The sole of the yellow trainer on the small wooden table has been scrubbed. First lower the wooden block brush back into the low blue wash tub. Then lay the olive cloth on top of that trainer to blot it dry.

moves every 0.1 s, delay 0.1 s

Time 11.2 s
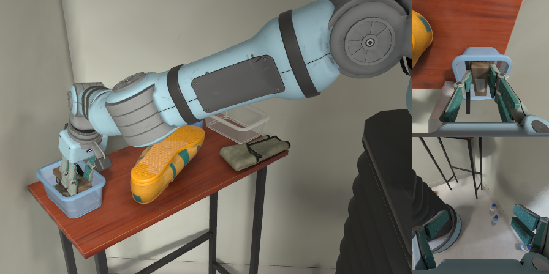C531 R683659463429563533545504589120e692595400 L433649450474594522429497430032e481576390

L500510500
L500505500
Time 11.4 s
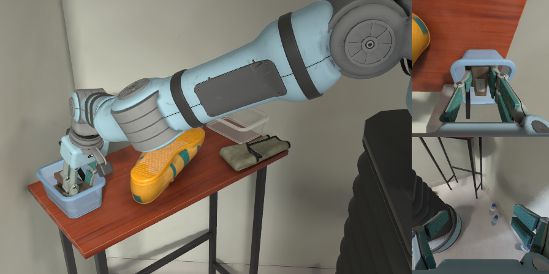C531 R683659463429563533545504589120e692595400 L433652450474594523428496431032e482578392

hold
hold
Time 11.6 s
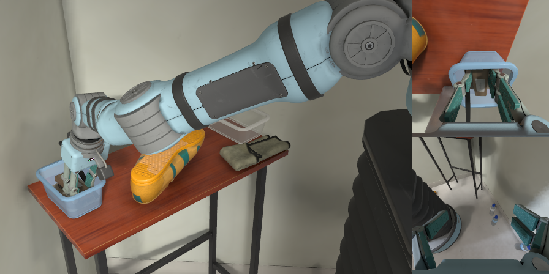C531 R683659463429563533545504589120e692595400 L433653450473594523428496431032e482578392

hold
hold
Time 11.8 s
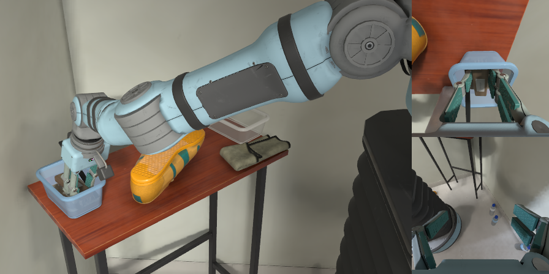C531 R683659463429563533545504589120e692595400 L433653450473594523428496431032e482578392

L500500500500499500510
L500498500501499500508
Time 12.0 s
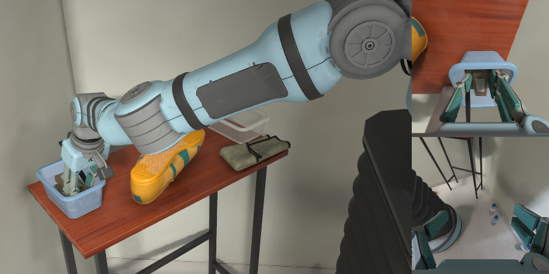C531 R683659463429563533545504589120e692595400 L433653450473594522428496431032e482578392

L501489499
L503478497
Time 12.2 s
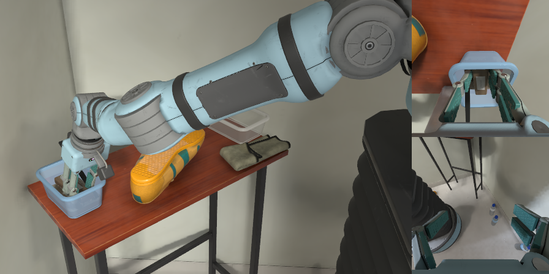C531 R683659463429563533545504589120e692595400 L433652450473594523429497430040e481576390

L505466498500500499500
L510461501499498498500
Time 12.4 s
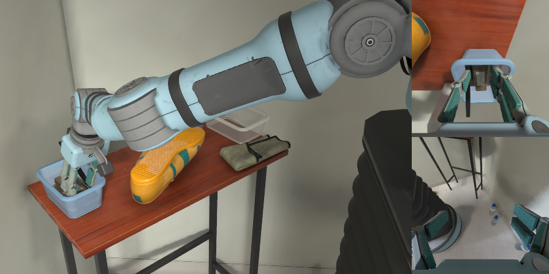C531 R682659463429563533545504589120e692595400 L434647449473593523429496430040e477570387

L526470510499489492500
L543483518499480487503
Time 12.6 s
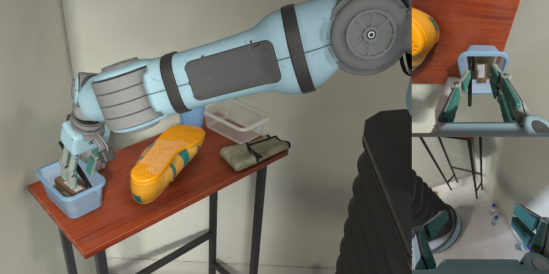C531 R682659462429563533545504589120e692595400 L436639450473594522431497428040e475563387

L554491525499476484500
L558495527499475484514
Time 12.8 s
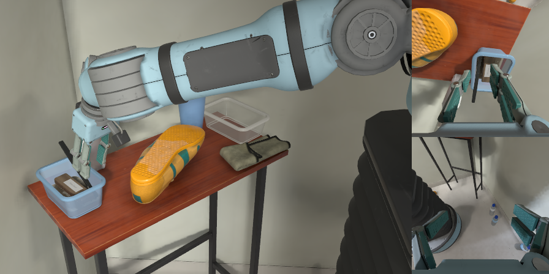C531 R683659462429563533545504589120e692595400 L446636454479596518443503418043e477567390

L560497529499474484500
L560499530499474485516
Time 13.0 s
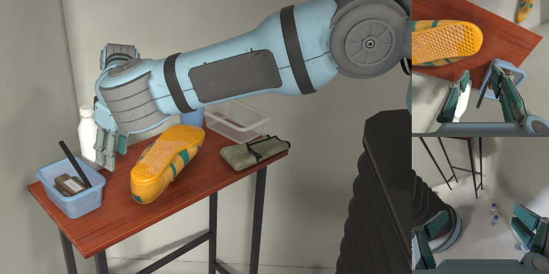C531 R683659463430563533545504589120e692595400 L458635460487598514460508409055e481575395

L561502531500475485500
L561504531500475485516
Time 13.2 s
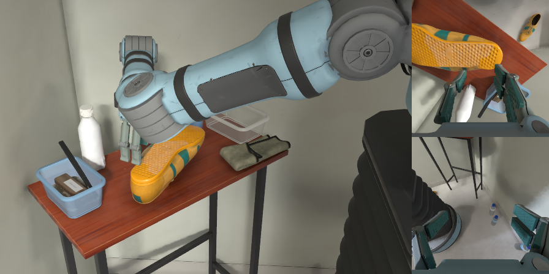C531 R683659463430563533545504589120e692595400 L470635466495599512479511403067e488581402

L559506531500475485500
L559508531501475485516
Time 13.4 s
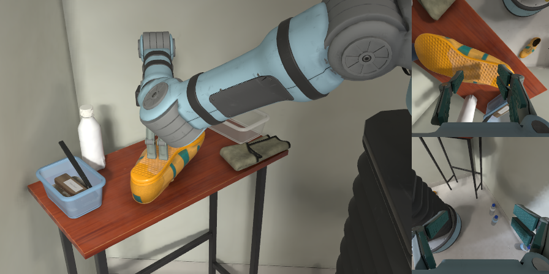C531 R683659463430563533545504589120e692595400 L482636473503599512498512401079e494586409

L558510531501475486500
L556512530502475486517
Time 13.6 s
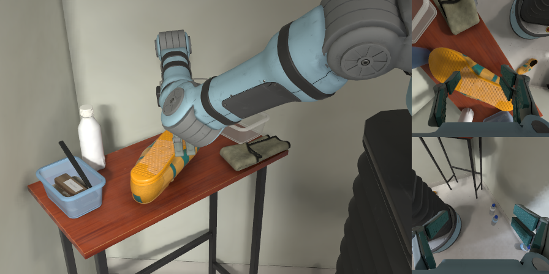C531 R683659463430563533545504589120e692595400 L495638480511599513517511402091e502589415

L554514530502476486500
L551516529502477487508
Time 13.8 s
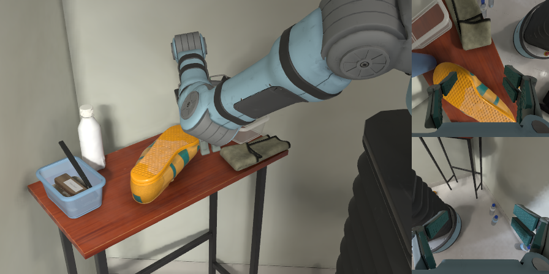C531 R683659463430563533545504589120e692595400 L506641486517597517536509407103e508592419

L543516525502479488500
L535514520503481490500
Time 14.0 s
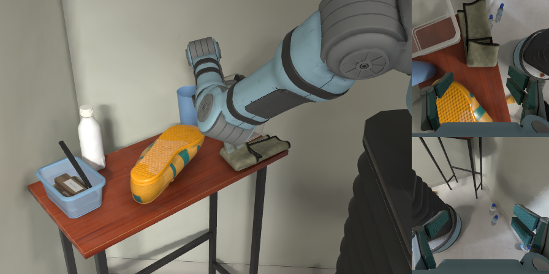C531 R683659463430563533545504589120e692595400 L516644492523595520551506414106e514593422

L527513516503485492500
L518511511502490494500
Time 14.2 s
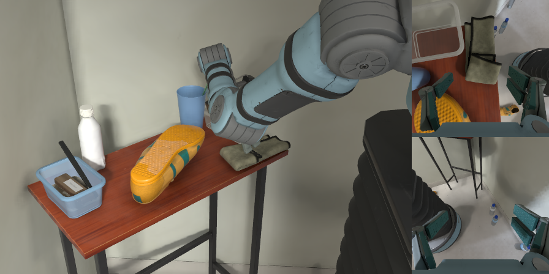C531 R683659463429563533545504589120e692595400 L523647496527593525562503422106e518595423

L509506506
L502502502501498499500
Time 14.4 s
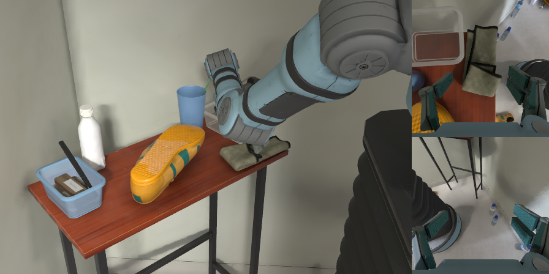C531 R683659463429563533545504589120e692595400 L527649498529592527567501426106e520595424

hold
hold
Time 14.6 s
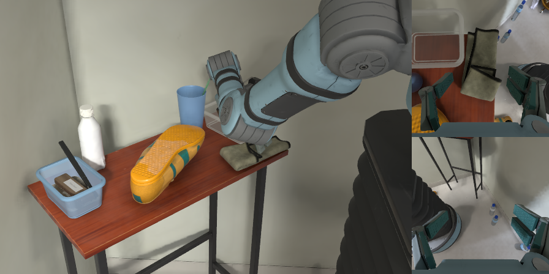C531 R683659463429563533545504589120e692595400 L527649499529592527568501426106e520595423

hold
hold
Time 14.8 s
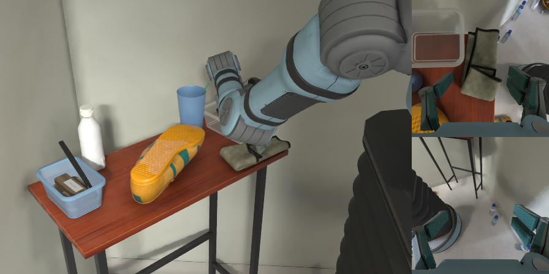C531 R683659463429563533545504589120e692595400 L527649499529592528568501426106e520595423

L499509501
L499518501
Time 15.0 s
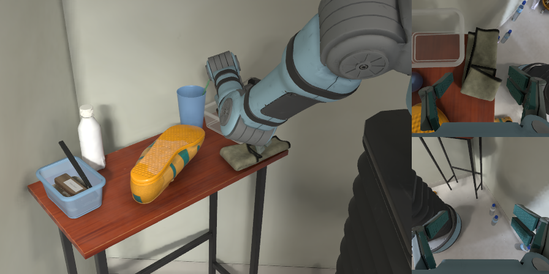C531 R683659463429563533545504589120e692595400 L527649499529592528567501426106e520595424

L501522502
L503519502
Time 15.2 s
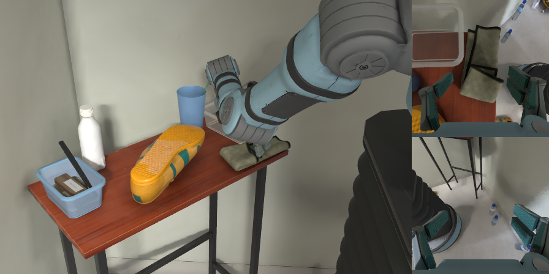C531 R683659463429563533545504589120e692595400 L527654499529592527567501426106e521595425

L504516502
L504511501501500501478
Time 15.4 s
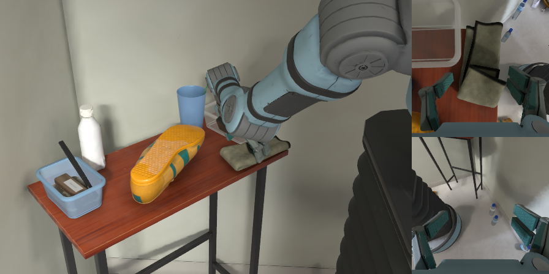C531 R683659463429563533545504589120e692595400 L527658499529592527567501426106e523594426

hold
L499499499500500500460
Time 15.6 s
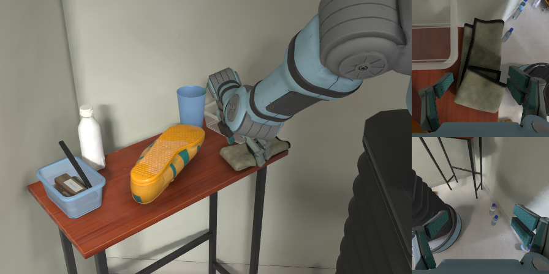C531 R683659463429563533545504589120e692595400 L528660500529592528567501426103e523594426

L498497499500500500464
hold
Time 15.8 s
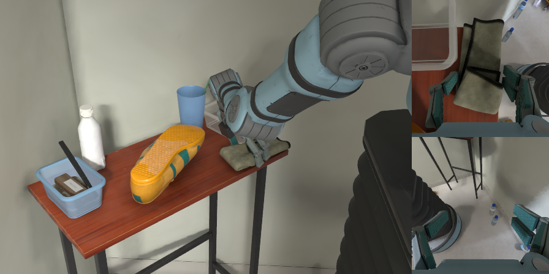C531 R683659463429563533545504589120e692595400 L528660499529592528567501426070e523594426

hold
hold
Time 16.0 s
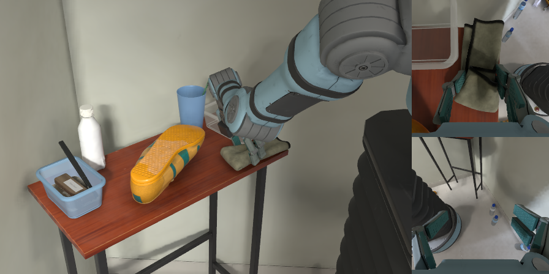C531 R683659463429563533545504589120e692595400 L528659499528592528567502426062e523595425

L500499500500500500490
L500499500500500500490
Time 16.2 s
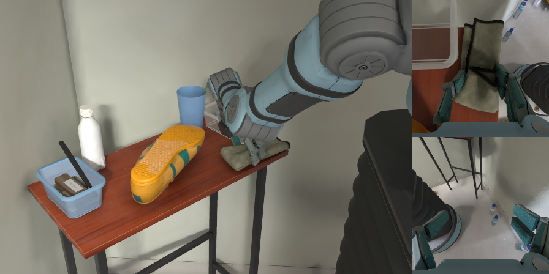C531 R683659463429563533545504589120e692595400 L528659499528592528567502426054e523595425

L500500499500500500490
L500500499500500500490
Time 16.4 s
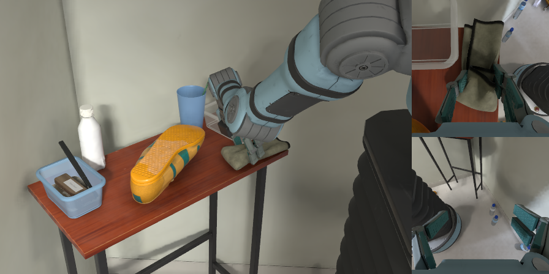C531 R683659463429563533545504589120e692595400 L528659499528592528567502426050e523595425

L500500500500500500490
hold
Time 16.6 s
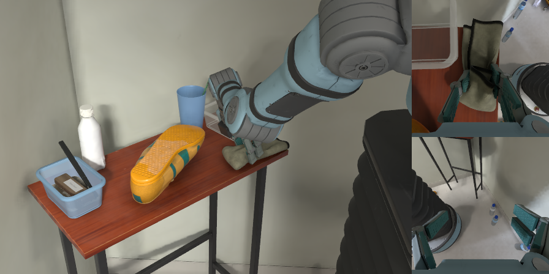C531 R683659463429563533545504589120e692595400 L528659499528592528567502426040e523595425

L500500500500500500497
hold
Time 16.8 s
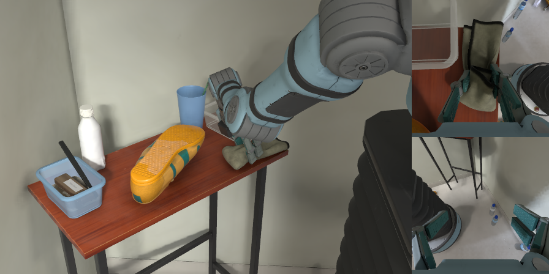C531 R683659463429563533545504589120e692595400 L528659499528592528567502426038e523595425

L500500500500500500490
L500500500500500500490
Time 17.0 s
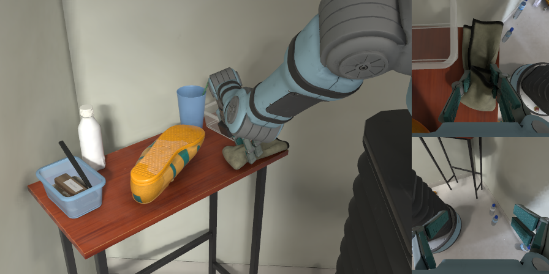C531 R683659463429563533545504589120e692595400 L528659499528592528567502426030e523595425

L500500500500500500490
L500500500500500500490
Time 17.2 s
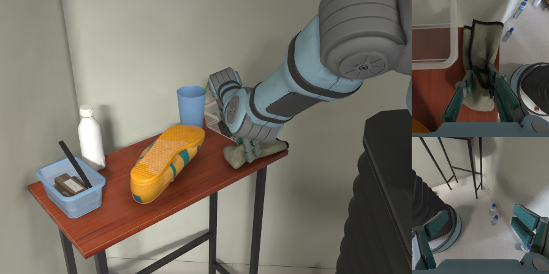C531 R683659463429563533545504589120e692595400 L528659499528592528567502426026e523595425

hold
hold
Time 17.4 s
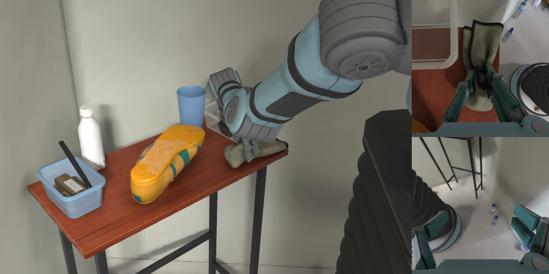C531 R683659463429563533545504589120e692595400 L528659499528592528567502426020e523595425

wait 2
L498491493
L497480485501500499500
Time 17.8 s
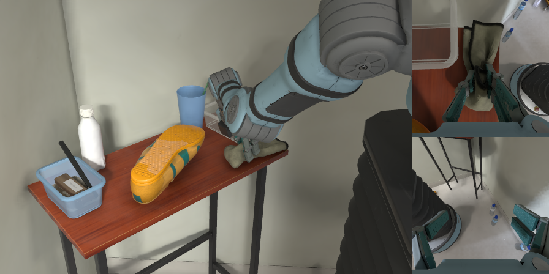C531 R683659463429563533545504589120e692595400 L528658498528592528567502426020e522596424

L494469478501497498500
L490462474501494497500
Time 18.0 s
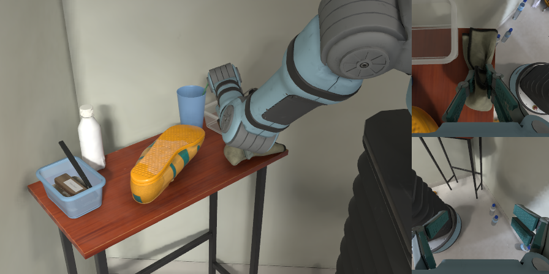C531 R683659463429563532545505589120e692595400 L526652494528591530569502427020e518599417

L485458473500490497500
L481457475500487497500
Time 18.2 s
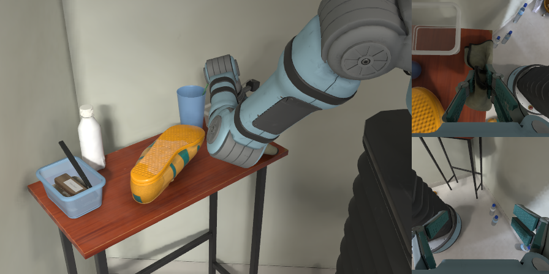C531 R683659462429563533545504589120e692595400 L524643488527591533574502433020e510599410

L475457480499484497500
L469460485499481497500
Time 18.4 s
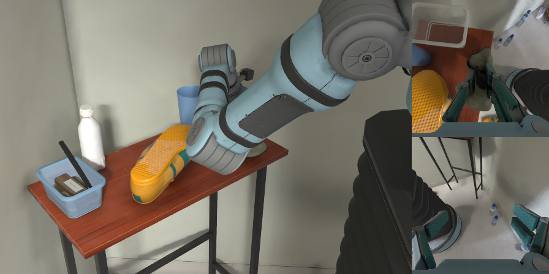C531 R683659462429563533545504589120e692595400 L519633484524590536581502441020e501595405

L462466494498478498500
L457472502498477499500
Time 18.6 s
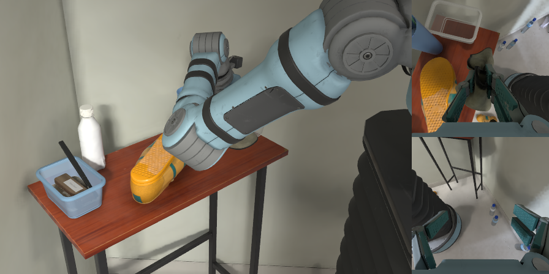C531 R683659462429563533545504589120e692595400 L511626482519590539589500455020e493589402

L455481512498477501500
L454488518498477502500
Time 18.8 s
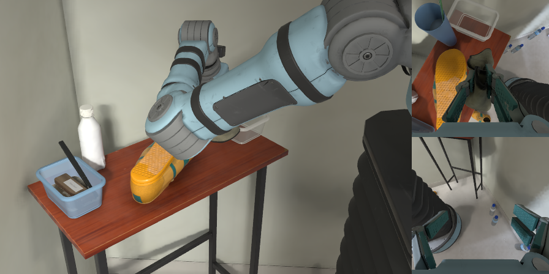C531 R683659462429563533545504589120e692595400 L502622484513591540595500470020e490585403

L458497521498479503500
L464503520499481503500
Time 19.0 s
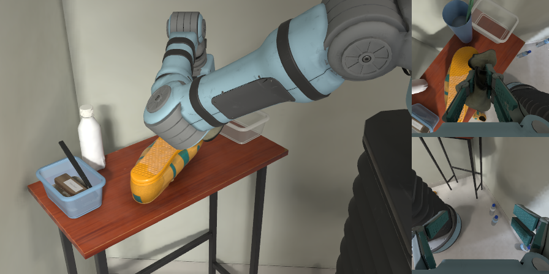C531 R683659463429563533545504589120e692595400 L493621488506592540599500484020e491584407

L474506515500484503500
L483506509500487503500
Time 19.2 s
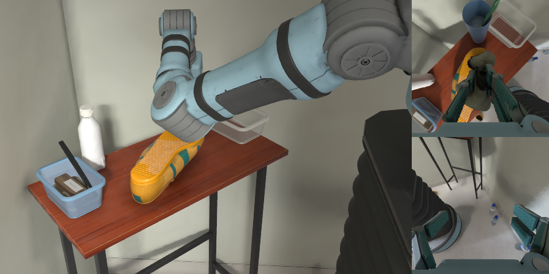C531 R683659463429563533545504589120e692595400 L487622491501592539600501495020e494584411

L491503504501492502500
hold
